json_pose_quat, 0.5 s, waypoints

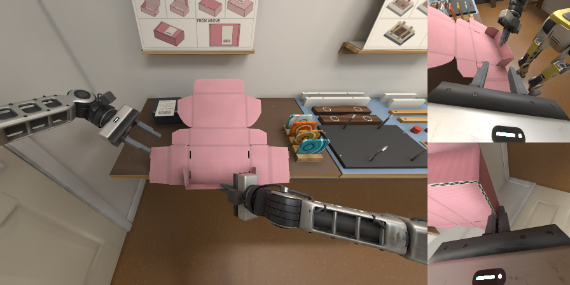R 362 -35 13, 56 51 -65, -76 0 -65, 3. L 445 183 134, -25 -85 -47, -90 39 -22, 42. Base. Head 0 47. Camera 119 0 481, 68 0 -73, 0 -100 0
{"right": {"position": [0.362, -0.035, 0.013], "rotation": [0.411, -0.704, 0.576, -0.064], "gripper": 0.003}, "left": {"position": [0.445, 0.183, 0.134], "rotation": [0.368, 0.423, -0.747, 0.358], "gripper": 0.042}, "base": [0.000, 0.000, 0.000], "head": [0.000, 0.820]}

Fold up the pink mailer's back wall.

{"right": {"position": [0.362, -0.035, -0.009], "rotation": [0.506, -0.682, 0.492, -0.189], "gripper": 0.000}, "left": {"position": [0.477, 0.173, 0.118], "rotation": [0.526, 0.660, -0.479, 0.242]}, "head": [-0.002, 0.819]}
